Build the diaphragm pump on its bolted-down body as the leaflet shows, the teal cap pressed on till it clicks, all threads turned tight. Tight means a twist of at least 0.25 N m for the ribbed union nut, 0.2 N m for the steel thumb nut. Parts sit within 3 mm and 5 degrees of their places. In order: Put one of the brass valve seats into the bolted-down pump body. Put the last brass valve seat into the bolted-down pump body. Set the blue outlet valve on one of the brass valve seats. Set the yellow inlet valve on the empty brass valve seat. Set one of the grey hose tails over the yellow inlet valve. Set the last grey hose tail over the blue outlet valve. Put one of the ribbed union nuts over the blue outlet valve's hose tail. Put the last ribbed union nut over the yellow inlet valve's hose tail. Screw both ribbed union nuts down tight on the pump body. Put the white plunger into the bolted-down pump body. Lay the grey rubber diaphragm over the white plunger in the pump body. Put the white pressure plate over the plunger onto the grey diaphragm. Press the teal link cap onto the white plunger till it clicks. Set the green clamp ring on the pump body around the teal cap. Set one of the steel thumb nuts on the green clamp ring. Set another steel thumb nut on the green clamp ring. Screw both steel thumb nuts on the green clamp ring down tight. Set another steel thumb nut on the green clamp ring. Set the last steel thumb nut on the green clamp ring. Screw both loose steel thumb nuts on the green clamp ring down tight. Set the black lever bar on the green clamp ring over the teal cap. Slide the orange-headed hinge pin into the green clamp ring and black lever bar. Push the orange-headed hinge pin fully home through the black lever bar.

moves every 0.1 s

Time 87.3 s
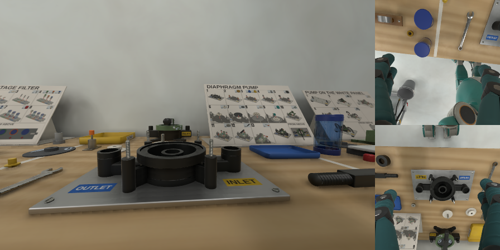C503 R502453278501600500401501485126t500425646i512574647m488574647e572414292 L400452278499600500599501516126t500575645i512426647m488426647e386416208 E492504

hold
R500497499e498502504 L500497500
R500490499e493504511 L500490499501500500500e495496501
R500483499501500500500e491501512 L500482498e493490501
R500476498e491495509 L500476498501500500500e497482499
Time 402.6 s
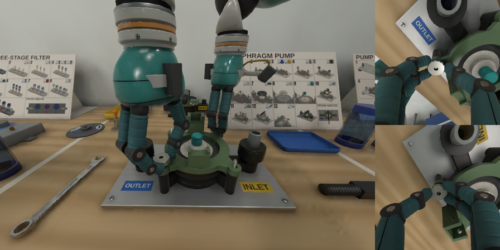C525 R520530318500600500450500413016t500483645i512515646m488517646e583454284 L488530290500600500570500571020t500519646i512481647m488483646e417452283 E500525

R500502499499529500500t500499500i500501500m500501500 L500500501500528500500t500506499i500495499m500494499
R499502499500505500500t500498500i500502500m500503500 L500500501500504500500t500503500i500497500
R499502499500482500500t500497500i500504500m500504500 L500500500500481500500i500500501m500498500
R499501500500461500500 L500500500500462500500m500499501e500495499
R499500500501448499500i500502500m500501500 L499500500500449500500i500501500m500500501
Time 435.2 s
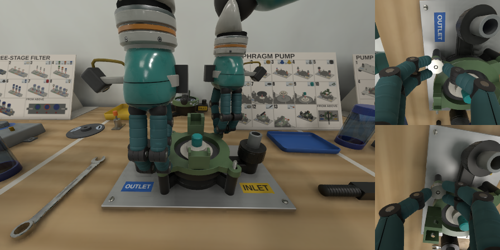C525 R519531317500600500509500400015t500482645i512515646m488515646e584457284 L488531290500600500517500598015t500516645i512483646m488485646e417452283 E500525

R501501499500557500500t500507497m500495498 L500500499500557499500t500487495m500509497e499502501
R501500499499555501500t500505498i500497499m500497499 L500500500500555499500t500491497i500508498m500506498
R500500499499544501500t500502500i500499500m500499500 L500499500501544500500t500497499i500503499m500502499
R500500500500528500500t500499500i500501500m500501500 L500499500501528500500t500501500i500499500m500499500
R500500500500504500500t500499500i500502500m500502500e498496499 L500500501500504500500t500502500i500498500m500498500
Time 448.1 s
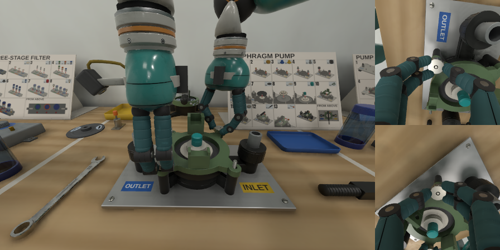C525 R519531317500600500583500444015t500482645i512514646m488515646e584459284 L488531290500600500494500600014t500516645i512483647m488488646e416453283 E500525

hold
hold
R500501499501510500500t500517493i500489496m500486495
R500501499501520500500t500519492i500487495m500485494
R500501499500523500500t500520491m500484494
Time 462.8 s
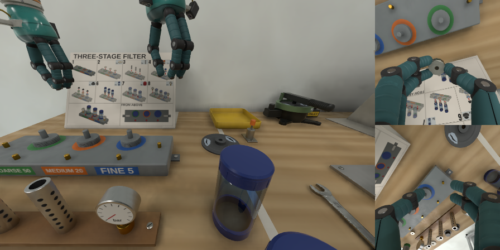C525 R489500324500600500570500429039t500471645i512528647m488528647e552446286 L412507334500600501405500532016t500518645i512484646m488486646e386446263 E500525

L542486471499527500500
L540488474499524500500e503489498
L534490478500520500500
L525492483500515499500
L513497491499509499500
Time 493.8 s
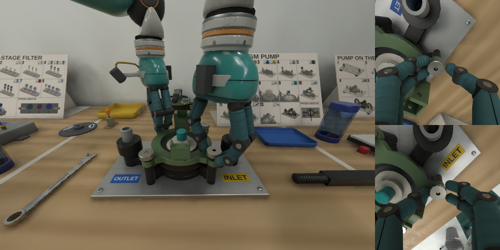C525 R512531293500600500576500435022t500480646i512519647m488519647e584461284 L479530324500600500443500582023t500520646i512480647m488480647e418457284 E500525

R500500500500496500500t500502499i500498499m500498499 L501500500500496500500i500503499m500503499
R500500500500519500500t500507497i500495497m500496498e500496500 L500500500500519499500t500494497i500505498m500506498
R501500500500539500500t500512495i500491496m500492497 L500500500500539500500t500491496i500507497m500507497
R501500500500552500500t500513495i500491497 L500500500501551500500m500506498
R501500500499556501500t500513495m500491497 L500500500501556500500t500492497i500507498m500506498
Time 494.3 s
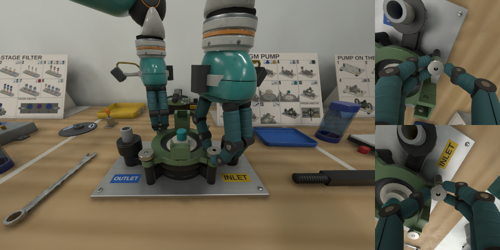C525 R512531293500600500542500409016t500482645i512515645m488516646e584460284 L479531324500600500481500598018t500517644i512483646m488483646e418459284 E500525

R501500500499557501500t500514495i500491498m500491497 L500499500501558500500t500491497i500508498m500507498e500500500
R501500499499558500500i500491497 L500499500501558500500t500490496i500509497m500508497
R501500499500556500500t500510496i500493498m500493498e499495499 L500499500501555500500t500492497i500507498m500507498
R500500499500544500500t500503499i500498499m500498499 L500499500500544500500t500497499i500502499m500502499
R500500499500528500500t500499500i500501500m500501500 L500499501500529500500t500501500i500499500m500499500
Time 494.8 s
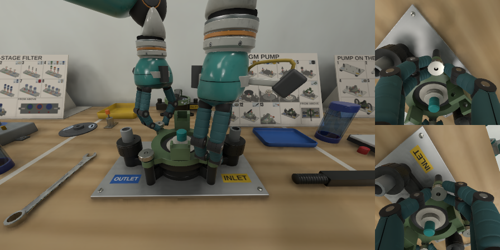C525 R512531293500600501446501416016t500483645i512515646m488516646e584459284 L479531324500600500573500568018t500518645i512483646m488483646e418460284 E500525

R500500499499504500500t500498500i500502500m500502500 L499500501500504500500t500502500i500497500m500498500
R500500500500481500500t500497500i500503500m500503500 L499500501500481500500t500502500m500498500
R500500500500462500500 L500500501500461500500
R499500500500449500500 L500500500500448500500
R499500501501443500500 L500500500499444500500
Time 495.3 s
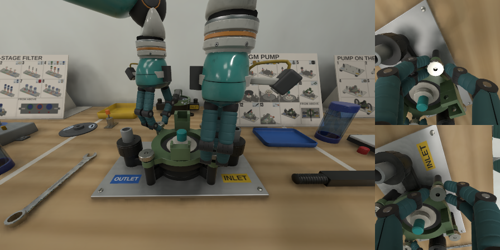C525 R512531293500600500486500401023t500479645i512518646m488519646e584460284 L479531324500600500538500593023t500520645i512480646m488480646e418460284 E500525

R499500500501442500500i500502500 L499500500499443500500m500499500
R499500500501443499500i500502500m500501500 L499500500499443500500t500501500i500499500
R499500500501445499500t500503501i500498501m500498501e498498501 L500500500500445500500t500497500i500503500m500504500e501493500
R500500500500456499500t500504501m500497501 L500500500500456500500t500499500i500501500m500502500
R501500500500472500500t500504500 L499500500499472500500t500494499i500505499m500505499
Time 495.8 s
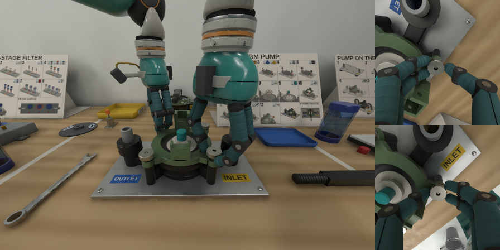C525 R512531293501600500576500435021t500481646i512518647m488519647e584460284 L479531324500600500443500582021t500519645i512481646m488482646e418457284 E500525

R500500500500496500500t500504498i500497499m500497499 L500500500499496500500t500490496i500508497m500508497
R500500500500519500500t500509496i500494497m500494497 L500500500500519500500t500487495i500510496m500510496
R500500500500539500500t500510496i500493497m500493497 L500499500501538500500
R501499500500552501500t500507498i500496499m500496499 L500499500501551500500t500488495i500511497m500510497
R501499500500556501500t500507498i500495499e501496499 L500499500501556500500t500492497i500507498m500506498
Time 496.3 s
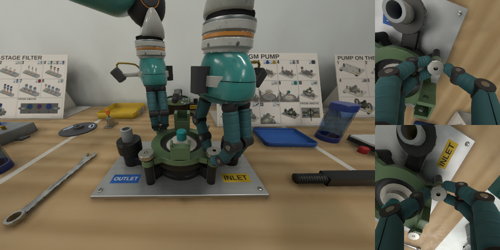C525 R512531293500600500542500409016t500483645i512516646m488516646e584461284 L479531324500600500482500598017t500517644i512482646m488483646e418458284 E500525

R501499500499557501500t500509497i500494498m500495499 L500499500501557500500t500491497i500509498m500507498
R501499499499557500500m500494498 L500499500501558500500t500489496i500510497m500509497
R500500499499555500500t500507497i500495498m500495498 L500499500501555500500t500491497i500508498m500507498
R500499499500544500500t500502499i500499499m500499499 L499499500501544500500t500497499i500502499m500502499
R500499499500528501500t500499500i500501500m500501500 L499499501501528500500t500501500i500499500m500499500
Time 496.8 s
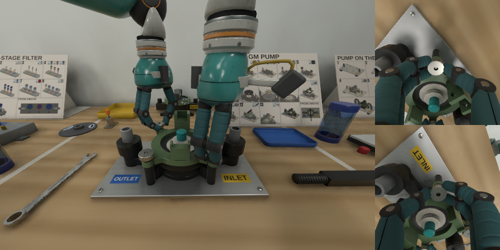C525 R512531293501600500446501416016t500482645i512516646m488516646e584460284 L480531324500600500573500568018t500517645i512482646m488483646e418460284 E500525

R500499500500504500500t500498500i500503500m500503500e500497500 L499500501500504500500t500502500i500497500m500498500
R500500500500481500500t500497500i500504500m500504500e499497500 L500500501500481500500m500498500
R499500500500461500500t500497500 L500500501500461500500
R500500500500448499500 L500500500499448500500e501494500
R499500500500444499500 L499500500499444500500
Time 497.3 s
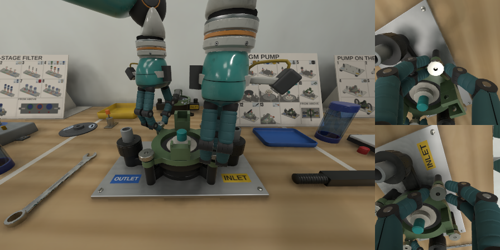C525 R512531293500600500486500401024t500478645i512520646m488520646e584460284 L479531324500600500538500593023t500519645i512480646m488480646e418459284 E500525

R499500500501443500500i500502500 L499500500499443500500t500501500m500499500
R499500500501442500500 L500500500499442500500t500502500
R500500500501445499500t500504500i500497500m500497500 L499500500499445501500t500498500i500503500m500503500
R500500500500456499500t500505500m500496500 L499500500500456501500i500504500
R500500500500470500500 L500500500500470500500m500504500
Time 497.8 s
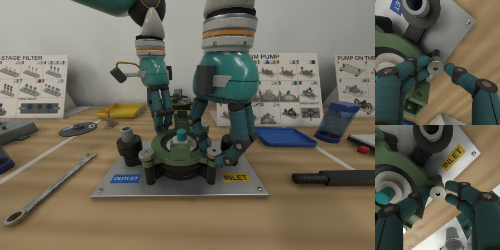C525 R512531293500600500576500435021t500481646i512519646m488519646e584461284 L479531324500600500442500582021t500519645i512481646m488482646e418457284 E500525

R500500500500485500500t500502499i500499500m500499500 L500500500500485500500i500501500m500501500
R500500500500495500500t500506498i500497499m500497499 L500500500500495500500t500494497i500504498m500504498
Rt500511496i500493498m500494498 Lt500489496i500508497m500507497
Rt500509496i500494498 Lm500508497
R500500499500502500500t500510496i500493498m500492498 L500499500500502500500t500488496i500510497m500509497
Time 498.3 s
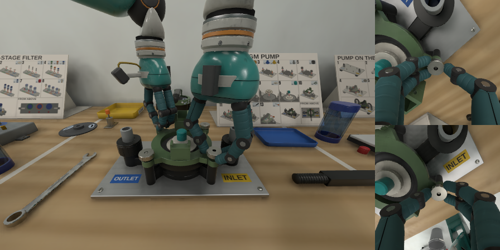C525 R511531293500600500585500447016t500483645i512516646m488517646e584461284 L479531324500600500431500573017t500517644i512482646m488483646e418457284 E500525

R501500499500512500500m500493498 L500499500500512500500
R501499499500525500500t500508497i500494498m500494498e501496499 L500499499500525500500
R501499499500540500500t500510497i500494498m500494498 L500499499500540500500t500492498i500508498m500506499
R501499500499551501500t500511496i500493498m500493498 L500499500501551499500t500491497
R501500500499556501500t500512496 L500499500501556499500t500490496i500510497m500507498
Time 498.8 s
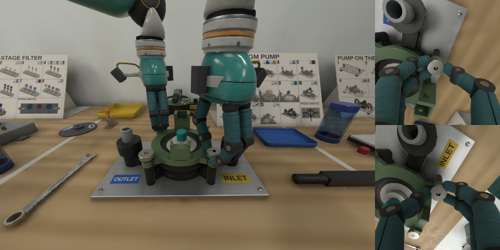C525 R512531293500600500552500415016t500483645i512516646m488516646e584461284 L479531324500600500471500596017t500517645i512482646m488483646e418459284 E500525

R501500499499558500500e500496500 L500499499501558500500t500489495i500511496m500509497
R501499499499558500500t500510496i500494498m500494498 L500499500501558500500t500488495i500512496m500510496
R501499499500556500500t500507498i500496499m500496499 L499499500501555500500t500491497i500508498m500507498
R501500499500544500500t500502499i500499499m500498499 L499499500501544500500t500497499i500503499m500502499e500498500
R500500499500528501500t500499500i500501500m500501500 L499499501501529500500t500501500i500499500m500499500
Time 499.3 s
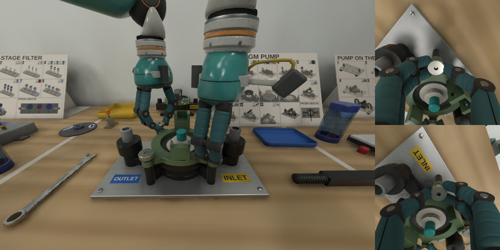C525 R512531293500600500451501413016t500483645i512516646m488516646e584460284 L480531324500600500569500573017t500517645i512482647m488484646e418460284 E500525

R500500499500504500500t500498500i500502500m500502500 L499499501500504500500t500502500i500497500m500497500
R500499500500481500500t500497500i500503500m500503500 L499500501500481500500t500503500i500496500m500496500
R499499500500462500500t500497500i500503500m500503500 L499500501500461500500i500497500
R499500500500449500500 L499500500499448500500i500499500
R499500500501444499500 L500500500499444500500
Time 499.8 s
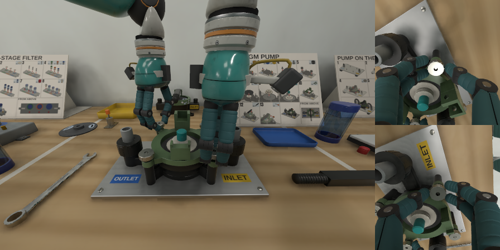C525 R512531293500600500486500401024t500479646i512519646m488520646e585460284 L479530324501600500538500593025t500521645i512478647m488479646e417459284 E500525

R499500500501443499500e498498501 L500500500499443501500t500501500
R499500500501442499500t500499500i500501500 L499500500499443501500
R500500500501444500500t500505500i500497501m500496500 L499500500499445500500t500496500i500504500m500504500
R500500500500457500500t500503499i500499500m500498500 L500500500500456500500i500505500
R500500500500472500500t500508498i500495499m500495499 L500500500500472500500i500505500m500505500
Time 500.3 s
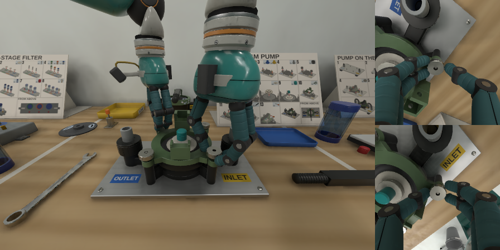C525 R512531293500600500576500435021t500481646i512518647m488518646e584460284 L479530324500600500443500582021t500519645i512481647m488481646e418458284 E500525

R500500500500496500500t500502500i500499500m500499500 L500500500500496500500t500498499i500502499m500501499
R500500500500519500500t500507498i500495499m500496499 L500500500500519500500t500493497i500506498m500504498
R500500500500539500500t500512495i500492497m500492497 L500500500500539500500t500488495i500509496m500508497
R501500500499552500500t500514494i500490496m500490496e500496500 L500499500501552500500t500488495i500510496e500500500
R501500500499556501500t500508497i500494498m500495498 L501499500501556500500i500510496
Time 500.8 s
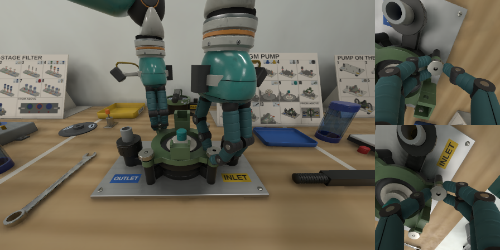C525 R512531293500600500542500409016t500483645i512516646m488515645e584460284 L479530324500600500482500598016t500516644i512483646m488484645e418458284 E500525

R501499499500557501500t500510496i500493498m500494498 L500499500501557500500t500488495i500511496m500509497
R501499499499558500500t500512496i500492498m500493498 L500499500501558500500
R501500499499555500500t500510496i500493498m500494498 L500499500501555500500t500491497i500508498m500507498
R500499499499544500500t500503499i500498499m500498499e500496499 L500499500501544500500t500497499i500502499m500502499
R500499499500529500500t500499500i500501500m500501500 L499499500500529500500t500501500i500499500m500499500
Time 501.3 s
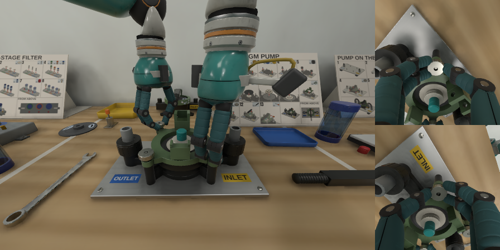C525 R512531293500600500446500416016t500483645i512516646m488516646e584460284 L479530324500600500573500568016t500516645i512483646m488484646e418460284 E500525

R500500499500504500500t500498500i500502500m500502500 L499499501500504500500t500502500i500497500m500497500
R500500500500481500500t500497500i500503500m500503500 L500500501500481500500t500502499i500497500m500497500
R500500500500462500500 L500500501500462500500
R499500500500448500500 L499500500499448500500
R499500500501443500500 L499500500499443500500
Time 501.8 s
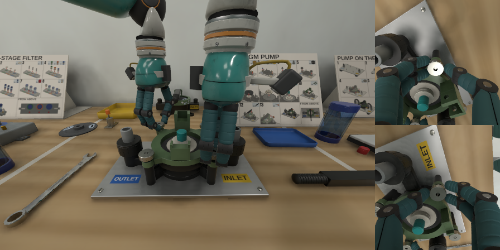C525 R512531293500600500486500401023t500479645i512519646m488519646e584460284 L479530324500600500538500592022t500519644i512480646m488480646e418460284 E500525

R499500500501443500500 L500500500499443500500e501493500
R500500500501443499500 L500500499499443500500
R500500500501445499500t500504500i500497500m500498500 L500499500500445501500t500499502i500503501m500502501
R499500500501456500500t500502499i500499500m500499500 L499500500499456501500m500503501
R500500500500471500500t500507498i500496499m500496499 L499500500499472500500t500498501i500504500
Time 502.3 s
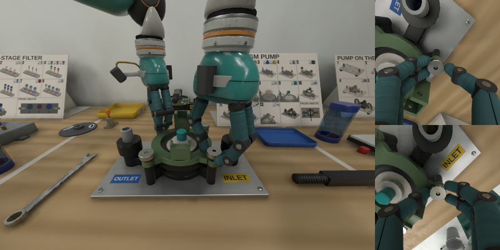C525 R512531293500600500576500435021t500481645i512518646m488518646e584461284 L479530324500600500443500582021t500519645i512481647m488481646e418457284 E500525

R500500500500496500500t500511496i500492498m500493498e499496500 L500500500500496500500t500500499i500501499m500500499
R500499500500520500500i500492497m500493498 L500500500501519500500t500496498i500503499m500502499
R501499500500539500500t500511496i500491497m500493498 L501500501501539500500i500503499
R501499500499551500500t500511496m500493498 L501500501501551500500
R501499500499556501500t500513495i500491497m500492498 L501500500501556499500t500495498i500505498m500504498
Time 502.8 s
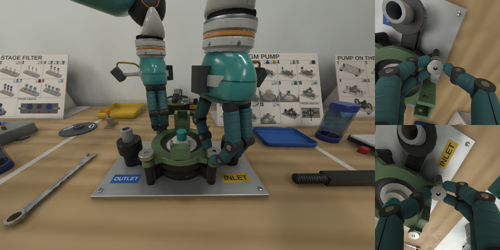C525 R512531293500600500542500409016t500483645i512516645m488515645e584460284 L479530324500600500482500598018t500517644i512482647m488482646e418458284 E500525

R501499500499558501500 L500500500500558499500t500494498i500507498m500506498
R501499500499557500500t500514495i500491497m500492497e500496500 L500499500501557500500t500493497i500508497m500507498
R501500499499555500500t500510496i500493498m500494498 L500499500501555500500t500494498i500506498m500505499
R500499499500544500500t500503499i500498499m500498499 L500499500501544500500t500498499i500502499m500502499
R500499499500528500500t500499500i500501500m500501500 L500500500501528500500t500501500i500498500m500499500
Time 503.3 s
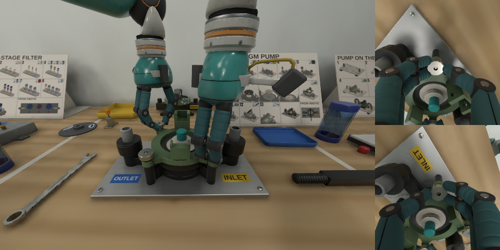C525 R512531293500600500446500416016t500483645i512516646m488516646e584460284 L479530324500600500573500568017t500516644i512483646m488483646e417460284 E500525

R500500499500504500500t500498500i500502500m500502500 L499500501500504500500t500503500i500497500m500497500
R500500500500481500500t500497500i500502500m500502500 L499499501500481500500i500497500
R500500500500462500500i500502500m500502500 L499500501500461500500e501494500
R499500500500449500500 L499500500499449500500
R499500500501443499500 L500500500499444500500
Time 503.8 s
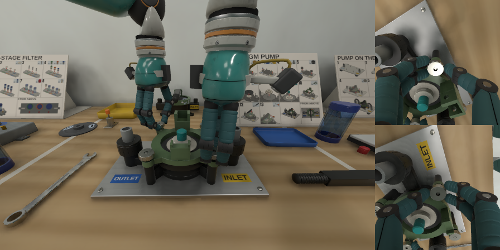C525 R512531293500600500486500401022t500479645i512519646m488519646e585460284 L479530324500600500538500592023t500519644i512480646m488480646e417459284 E500525

R499500500501443499500 L500500500499443500500t500501500
R499500500501443500500i500501500m500501500e499498500 L499500500499443501500
R500500500501445500500t500503501i500497501m500497501 L499500500499445501500t500498501i500503501m500503501
R500500500501456500500t500502500i500499500m500499500 L500500500499456500500i500504501
R500500500500470499500t500506498i500495499m500495499 L500500499500470500500m500504501
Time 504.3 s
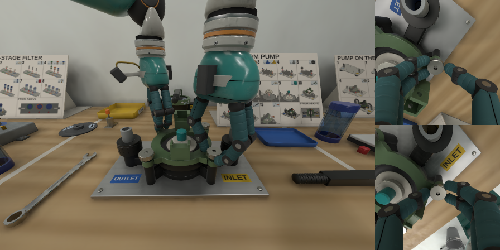C525 R512531293500600500576501435021t500480646i512518647m488518646e584460284 L479530324500600500443500582021t500519645i512481647m488481647e418458284 E500525

R500500500500484499500t500511495i500492497m500492497 L500500500500484500500i500502499m500501499
Rt500514494i500490496m500490496 Lt500495498i500504498m500504498
Rt500512495m500491497 Lt500494498i500505498m500504498
R500499500t500513495i500491497m500491497 L500499500t500496498i500503499m500503499
R500499500500502500500 L500499500500502500500t500495498i500505498m500504499
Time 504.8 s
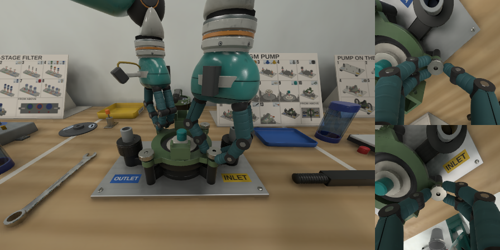C525 R512531293500600500584500446015t500483644i512515645m488515645e584460284 L479530324500600500432500573017t500517645i512482646m488483646e418457284 E500525

R500499500500512501500 L500499500500512500500t500494498i500506498m500505499
R500498499500524501500 L500499500501524500500t500493497i500508497m500506498
R501498499499539501500 L501499500501539500500t500492497
R501499500499551500500 L501499500501551500500i500508498
R500499500499556500500e499495500 L500499500501556500500i500507498
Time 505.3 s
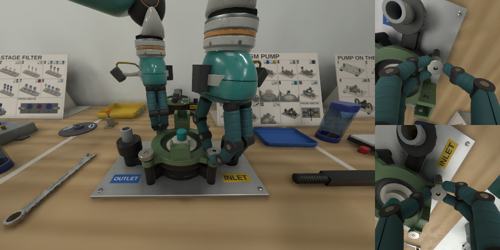C525 R512531293500600500542500409015t500483644i512515645m488515645e584461284 L479530324500600500482500598016t500516645i512483646m488484646e418459284 E500525

R500498499499557500500 L500499500501557500500i500508498m500506498
R501498499499558501500 L500499500501558500500i500507498
R501499499500556501500t500510497i500494498m500493498 L500499500500555500500t500494498i500506498m500505499e501499500
R500499499500545500500t500503499i500498499m500498499 L500499500500544500500t500498499i500502499m500502499
R500499499499528500500t500499500i500501500m500501500 L499499500501528500500t500501500i500499500m500499500
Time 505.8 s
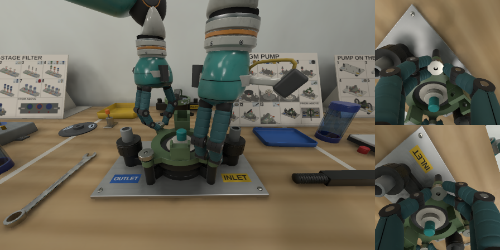C525 R512531293500600501446500416016t500483645i512515646m488516646e584460284 L479530324500600500573500568016t500516645i512483646m488484646e418460284 E500525

R500499500499504500500t500498500i500502500m500502500 L499499501501504500500t500502500i500498500m500498500
R500499500500481500500t500498500i500503500m500502500 L499499501500481500500t500503500i500496500m500497500
R500500500501461500500 L499500501499461500500i500497500
R499500500501448500500m500501500 L499501500499448500500
R499500500501444499500t500500499e498499501 L500501500499444501500
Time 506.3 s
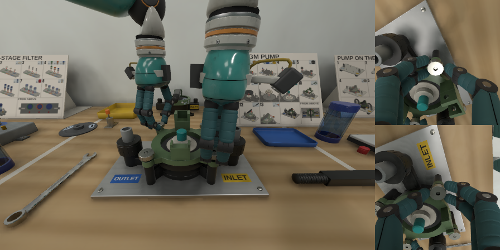C525 R512531293499600500486500401022t500479645i512518646m488518646e585460284 L479530324500600500538500593024t500520645i512479647m488480646e418459284 E500525

R499500500501443499500 L500500500499443501500
R499500500501442499500m500501500 L500499500500442500500
R500500500501445500500t500502501i500498501m500498501 L499500499500445500500t500497500i500504500m500504500
R500500500500457500500 L499500499500457500500i500505500
R500500500500472500500 L500500500500472500500t500500501i500501500m500500501
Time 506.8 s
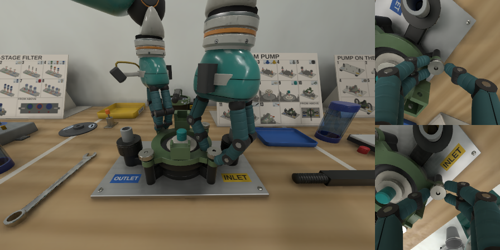C525 R512531293500600500576500435020t500480645i512518646m488518647e585461284 L479530324500600500443500582020t500519645i512481647m488482646e418458284 E500525

R500500500500496500500t500501499m500498499 L500500501500496500500t500496499i500503499m500503499
R500500500500519500500t500506498i500495498m500495498 L500500500500519500500t500492497i500506498m500506498
R500500500500539500500i500496498e499496500 L500499500500539500500t500495498i500504499m500504499
R500500500499551500500t500507498i500495498m500495498 L500499500500552500500t500495498i500504499m500503499
R501499500499556500500t500508497i500495498m500494498 L500499500501556500500t500494497i500504498m500504498e501500500
